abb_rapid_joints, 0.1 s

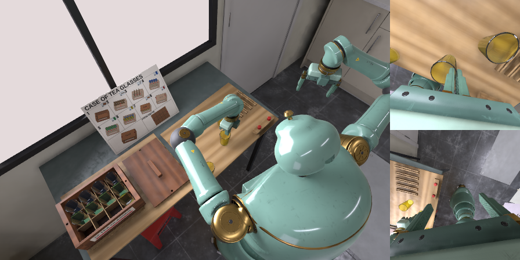R joints 140 78 -97 122 -124 147 -143, 341 -361 316, 1 0 -100, -74 -67 -1, 110. L joints 103 3 -103 85 126 -97 136, 458 -30 90, -3 6 -100, 44 -90 -6, 5. Torso joints 302. Base. Camera 7 353 1066, 48 -22 -85, -48 -87 -5
T_ROB_R: MoveAbsJ [140.2,77.7,-97.5,121.7,-123.7,147.3,-143.2], vmax, fine, tool0;
T_ROB_R: g_MoveTo 110.0;
T_ROB_L: MoveAbsJ [102.8,3.3,-103.0,84.5,126.3,-97.5,135.7], vmax, fine, tool0;
T_ROB_L: g_MoveTo 5.0;
Set_torso [302.0];
Set_base [0.0,0.0,0.0];

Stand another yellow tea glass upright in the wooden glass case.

T_ROB_L: MoveAbsJ [106.9,3.6,-101.8,84.9,131.3,-100.0,136.4], vmax, fine, tool0;
T_ROB_L: g_MoveTo 0.0;
Set_base [0.0,0.1,0.0];
